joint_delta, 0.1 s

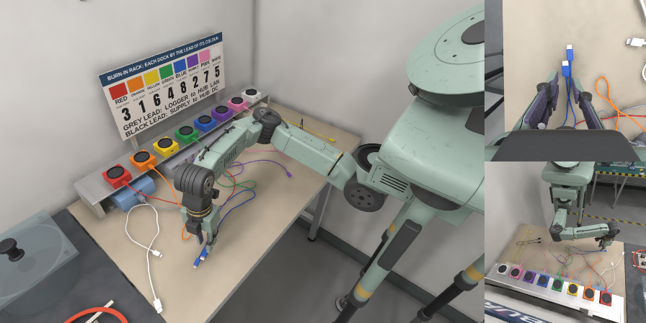R joints -2 102 -77 103 104 -100 -1, 504 394 905, 0 0 -100, 95 31 0, 24. Torso joints 582. Base. Camera 150 638 1582, 49 -56 -67, -76 -66 -1

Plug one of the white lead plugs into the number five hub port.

R499499496506498505502500 T498
